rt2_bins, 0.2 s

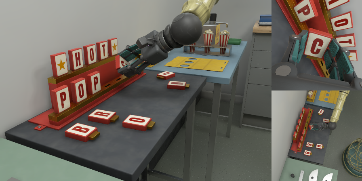R 765 194 120, 84 15 -51, 51 -54 67, 49. Camera 254 782 320, 59 -73 -35, -78 -62 -2

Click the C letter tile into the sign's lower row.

0 138 130 126 153 122 115 166
